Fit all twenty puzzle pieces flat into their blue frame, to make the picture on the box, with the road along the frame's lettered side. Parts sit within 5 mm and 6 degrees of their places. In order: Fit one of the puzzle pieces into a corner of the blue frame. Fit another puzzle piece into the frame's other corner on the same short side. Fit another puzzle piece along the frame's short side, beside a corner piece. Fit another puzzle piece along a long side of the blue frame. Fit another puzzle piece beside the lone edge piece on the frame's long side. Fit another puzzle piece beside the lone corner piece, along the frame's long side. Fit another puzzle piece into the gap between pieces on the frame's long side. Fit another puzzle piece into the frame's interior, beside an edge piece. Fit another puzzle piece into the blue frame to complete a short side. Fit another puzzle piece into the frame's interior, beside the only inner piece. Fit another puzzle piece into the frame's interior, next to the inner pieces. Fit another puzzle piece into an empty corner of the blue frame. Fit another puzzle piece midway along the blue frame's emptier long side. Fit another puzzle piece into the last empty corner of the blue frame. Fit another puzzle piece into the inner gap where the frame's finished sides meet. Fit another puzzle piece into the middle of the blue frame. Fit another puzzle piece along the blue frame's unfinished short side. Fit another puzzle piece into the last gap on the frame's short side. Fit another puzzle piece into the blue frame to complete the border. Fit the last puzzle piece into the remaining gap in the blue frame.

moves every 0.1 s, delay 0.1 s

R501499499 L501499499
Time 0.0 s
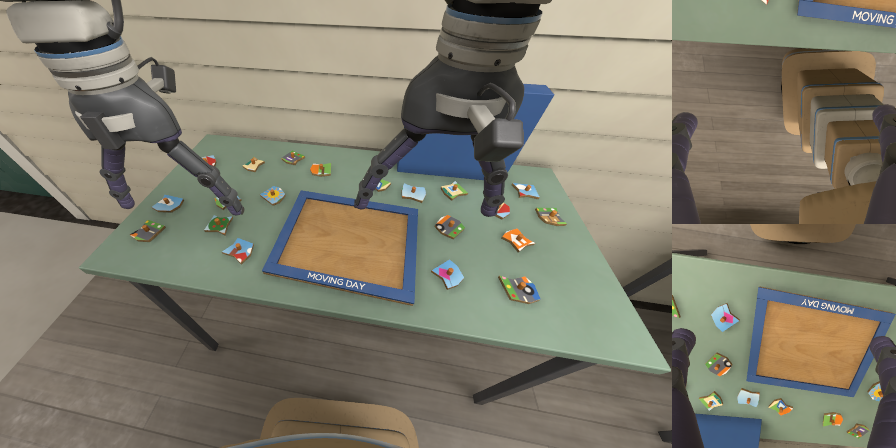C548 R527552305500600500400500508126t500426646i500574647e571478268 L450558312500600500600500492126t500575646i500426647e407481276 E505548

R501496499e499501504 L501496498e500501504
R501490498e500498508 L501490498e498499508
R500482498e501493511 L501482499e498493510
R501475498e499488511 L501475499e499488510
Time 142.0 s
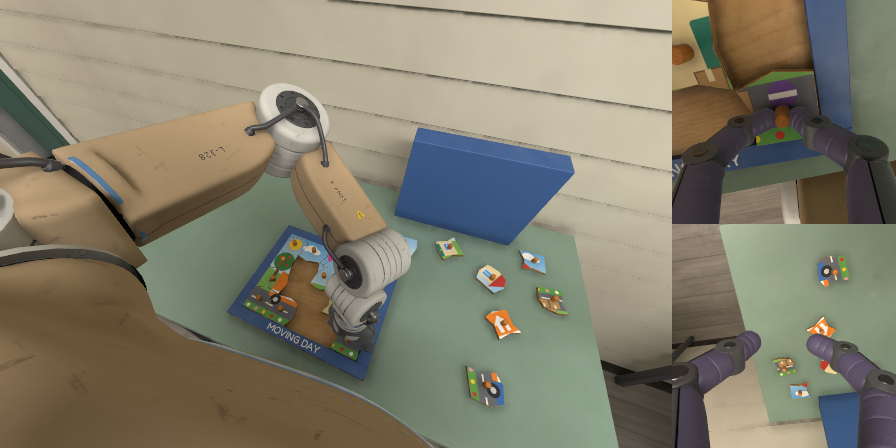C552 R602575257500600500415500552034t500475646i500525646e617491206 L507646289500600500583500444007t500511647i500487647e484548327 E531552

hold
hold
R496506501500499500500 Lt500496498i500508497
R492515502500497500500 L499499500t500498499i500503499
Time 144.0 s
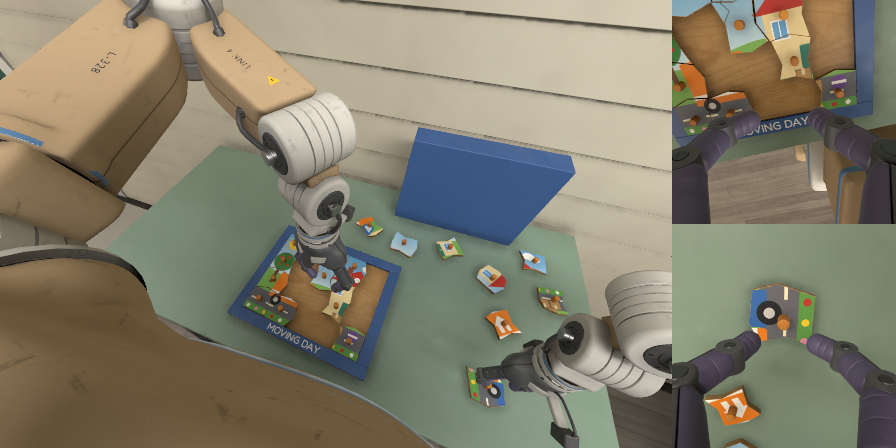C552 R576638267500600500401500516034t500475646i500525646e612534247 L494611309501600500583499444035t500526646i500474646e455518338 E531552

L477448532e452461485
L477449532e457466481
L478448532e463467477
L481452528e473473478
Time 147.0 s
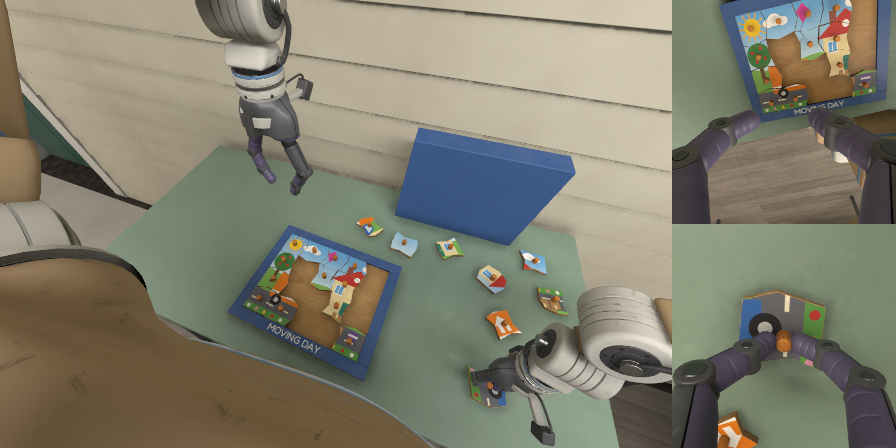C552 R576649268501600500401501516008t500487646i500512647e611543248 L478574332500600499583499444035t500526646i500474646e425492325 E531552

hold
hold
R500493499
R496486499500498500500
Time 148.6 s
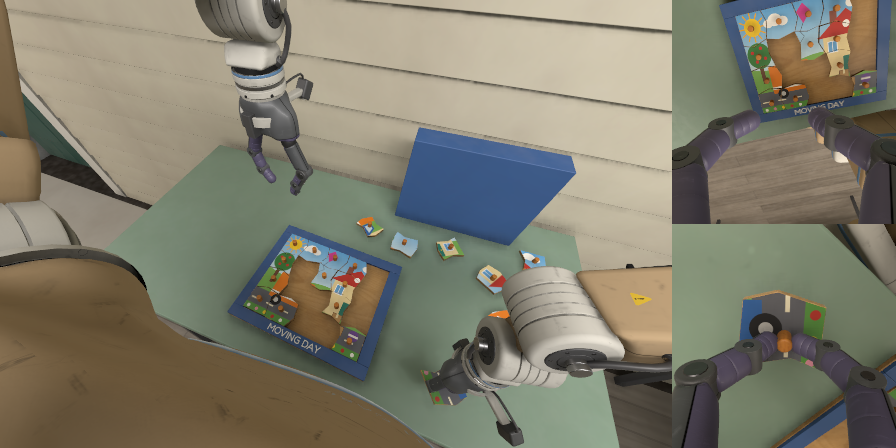C552 R551637268500600499403500476008t500488646i500512647e594536261 L478574332500600499583499444035t500526646i500474646e425492325 E531552

B501502515
B501504526
B502506537
B502507547
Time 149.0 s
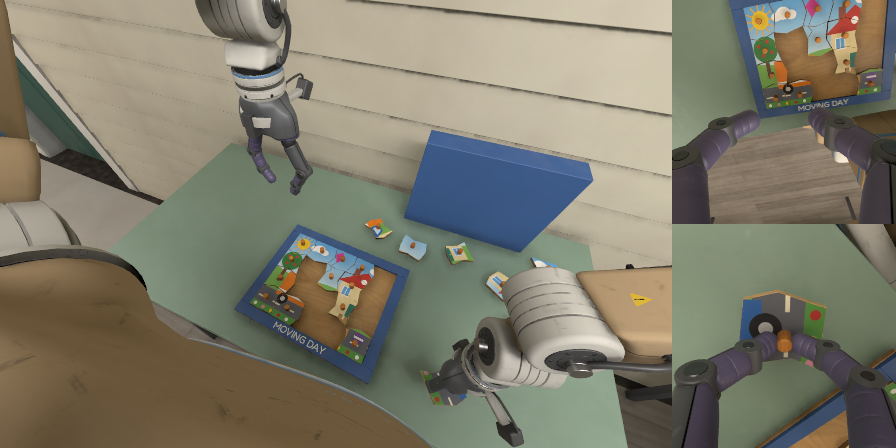C552 R551637268499600500403499476008t500488646i500512647e594536259 L478574333500600499583499444035t500526646i500474646e426492325 E531552

B502509556
B502510564
B502512573
B502512578
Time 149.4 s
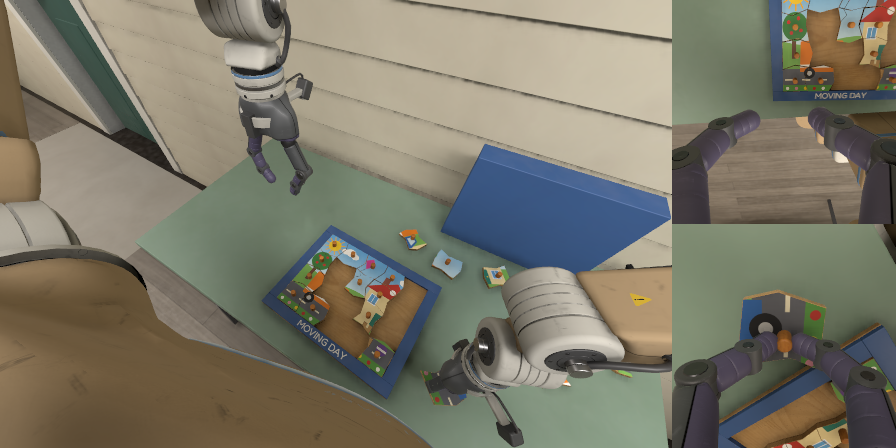C552 R551637267500600499403499476008t500488646i500512647e595536258 L478574332500600499583499444035t500526646i500474646e428492326 E531552

B503513581
B503513583
B503514584
B502514584
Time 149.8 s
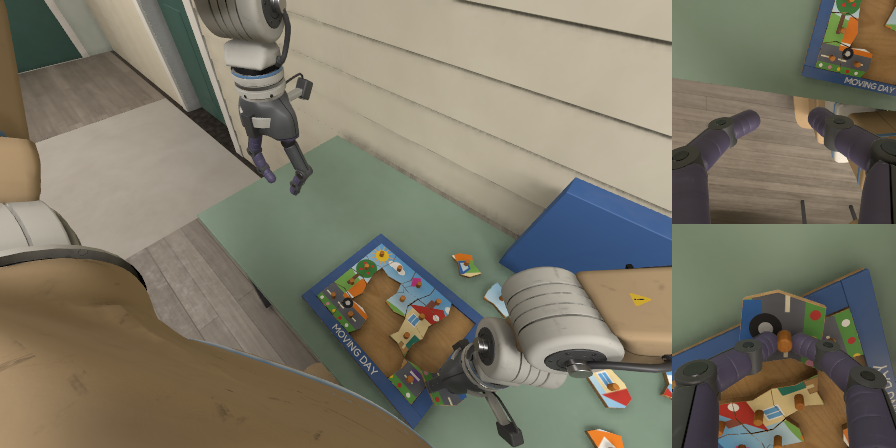C552 R551637267500600499403499476008t500488646i500512647e595536257 L478574332501600499583499444035t500526646i500474646e429492326 E531552

B502513580
B502512577
B503511572
B503510564
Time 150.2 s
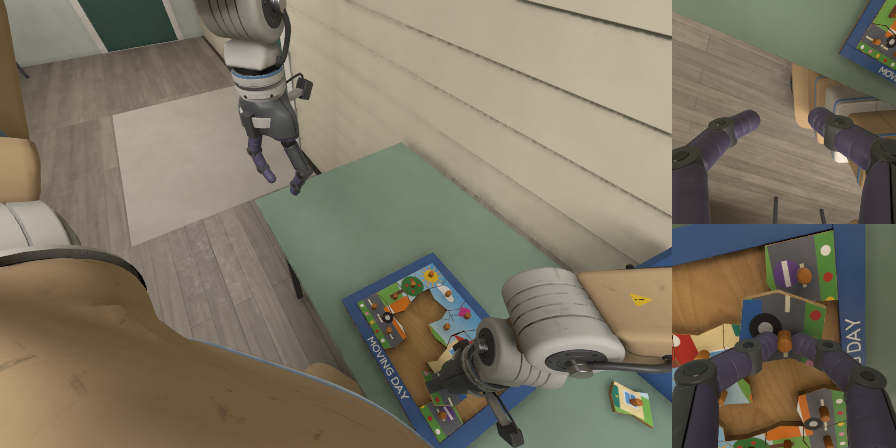C552 R551637267500600499403500476008t500488646i500512647e595536257 L478574332501600499583499444035t500526646i500474646e428492326 E531552

B502509556
B501507546
B501506537
B501504525
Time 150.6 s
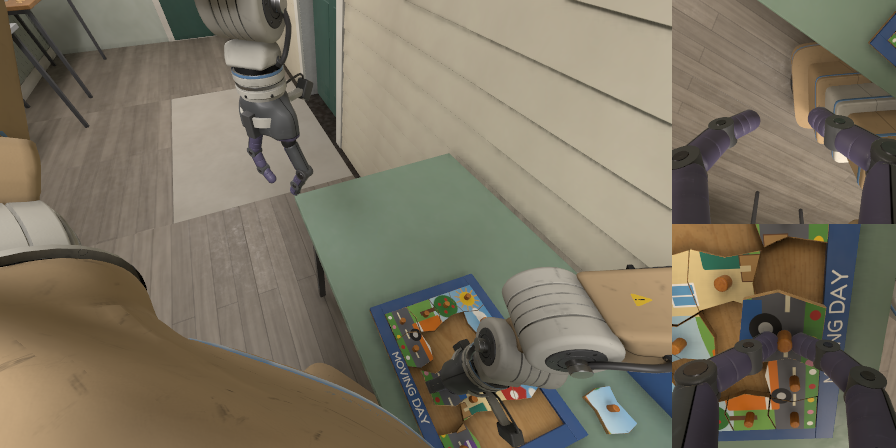C552 R551637267500600499403500476008t500488646i500512647e595536259 L478574332501600499583499444035t500526646i500474646e427492325 E531552

B501502514
hold
hold
hold
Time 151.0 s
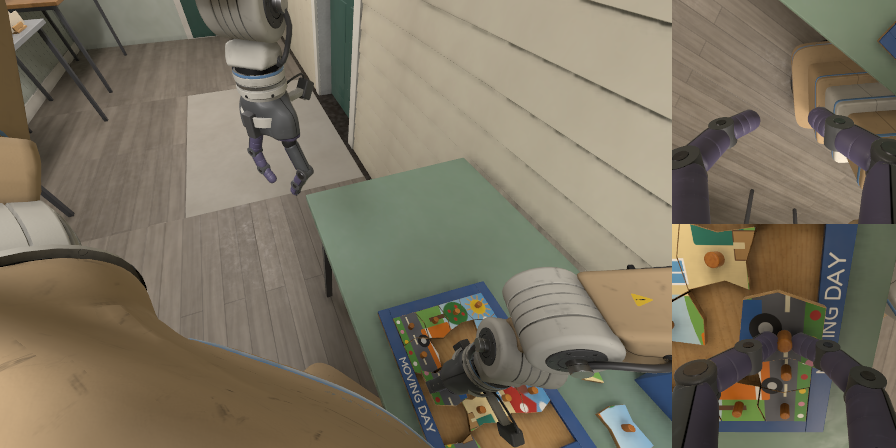C552 R551637267500600499403499476008t500488646i500512647e594536260 L479574332500600499583499444035t500526646i500474646e425492324 E531552

hold
hold
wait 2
E493500
E472500
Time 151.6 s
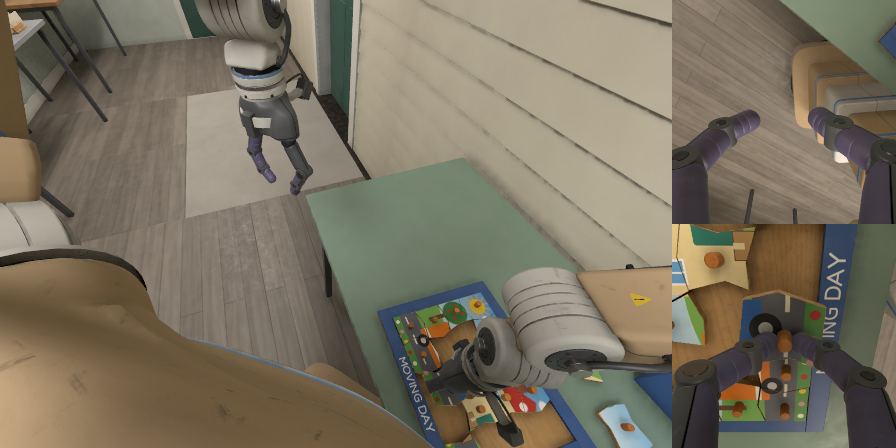C552 R551637267500600499403500476008t500488646i500512647e594536261 L478574332500600499583499444035t500526646i500474646e425492325 E531552

E440500
E405500
E376500
E357500
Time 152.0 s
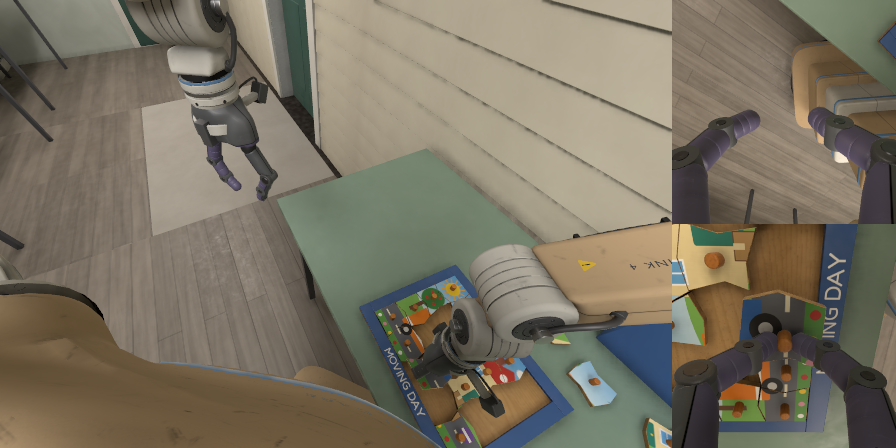C552 R543637276500600499409500458008t500488646i500512647e587536278 L460574326501600499592499461035t500526646i500474646e409492309 E521552

E351500
E358500
E379500
E411500
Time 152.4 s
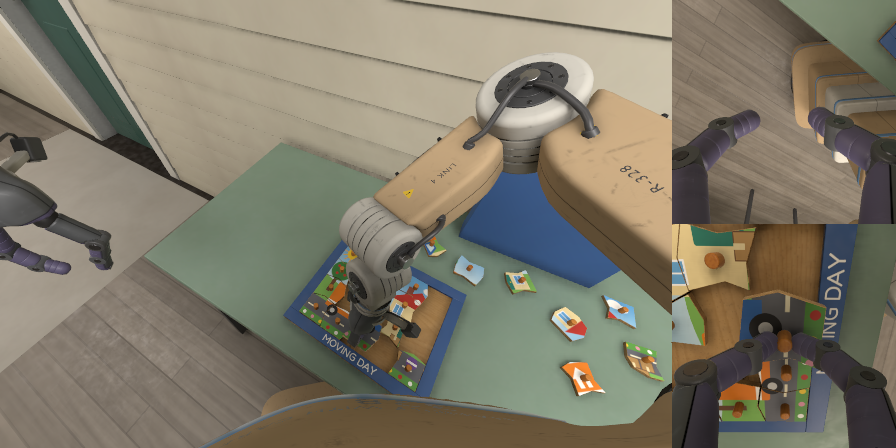C552 R511637293500600499448500414008t500488646i500512647e546536318 L413574287501600500598499519035t500526646i500474646e381492244 E486552

hold
hold
hold
hold
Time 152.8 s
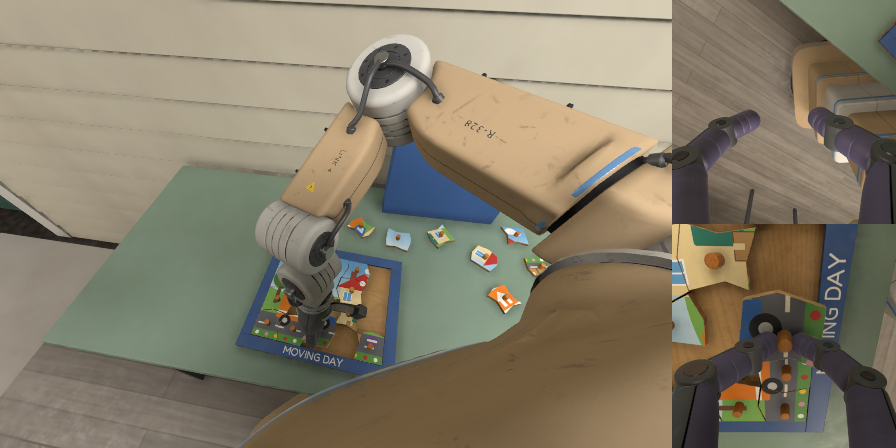C552 R492637293500600499476500403008t500488646i500512647e518536327 L401574258501600500588499548035t500526646i500474646e383492208 E469552

hold
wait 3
R501502500
R501504500
R500505499
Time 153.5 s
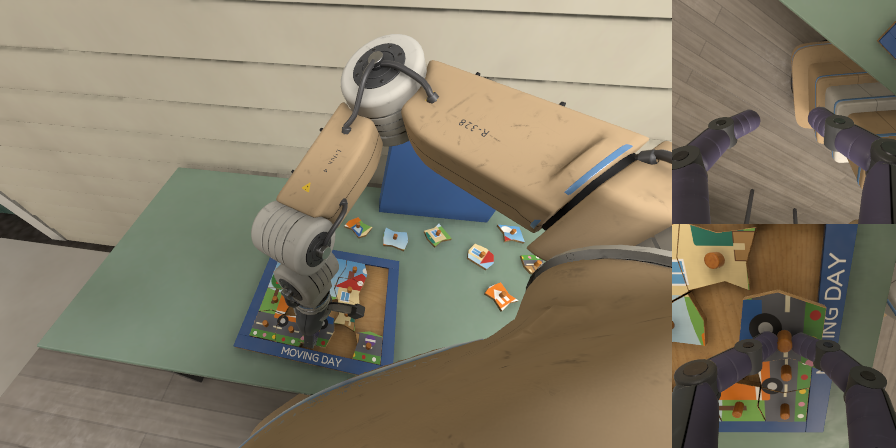C552 R491638293500600499477500403008t500488646i500512647e517536327 L400574258501600500588499548035t500526646i500474646e383492207 E469552

R500505499
R500505499
R501504500501499501500
R501504499
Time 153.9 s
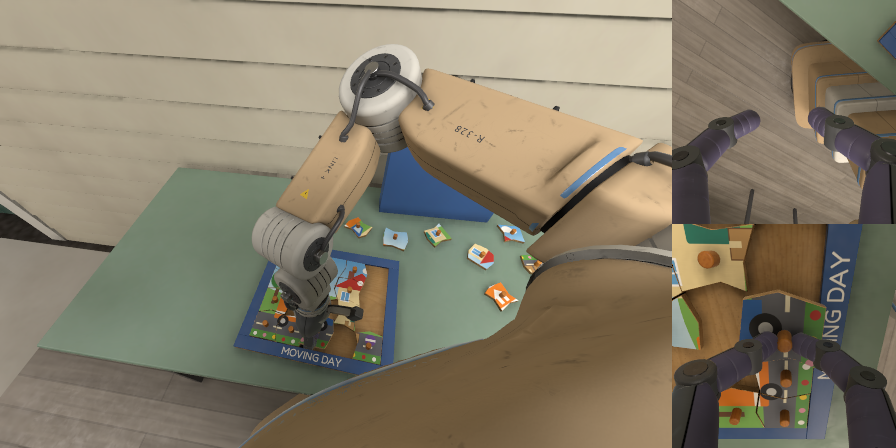C552 R491640293500600499477500403008t500488646i500512647e517538327 L400574258501600500588499548035t500526646i500474646e383492207 E469552

R501505499
R500505500
R500505500
R501505500
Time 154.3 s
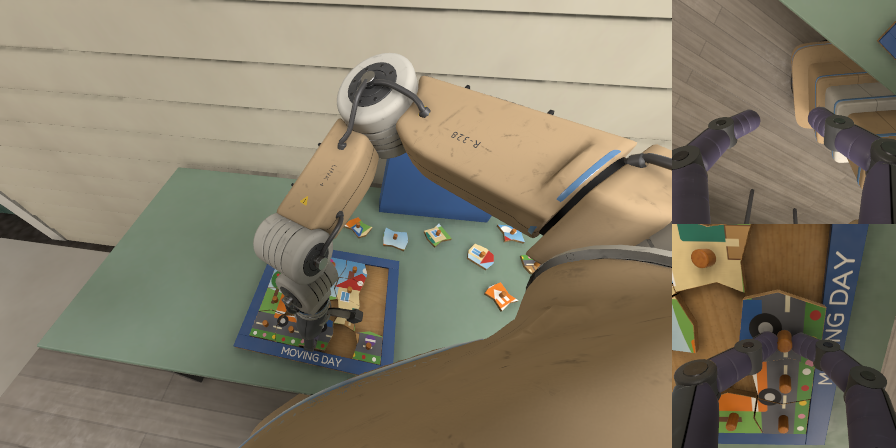C552 R491643293500600500478500402008t500488646i500512647e516540327 L400574258501600500588499548035t500526646i500474646e383492207 E469552

R501505499
R501505499
R500504499
R499503499500499500500
